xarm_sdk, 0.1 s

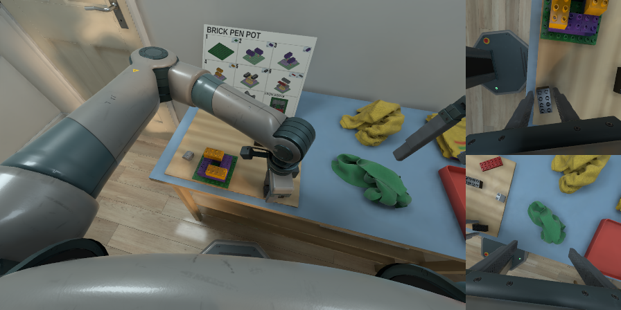R 369 -420 236, 0 0 -100, 0 -100 0, 128. L 349 -95 31, 0 1 -100, 100 5 0, 48. Camera 125 2 567, 55 4 -84, 7 -100 0
right.set_servo_cartesian([369.3, -419.6, 236.2, 180.0, 0.1, -0.1])
right.set_gripper_position(850)
left.set_servo_cartesian([349.1, -94.7, 30.5, 179.8, -0.3, 92.7])
left.set_gripper_position(321)

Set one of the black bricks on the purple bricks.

right.set_servo_cartesian([369.3, -419.4, 236.4, 179.9, 0.1, -0.1])
left.set_servo_cartesian([349.0, -94.7, 27.7, 179.7, -0.2, 92.7])
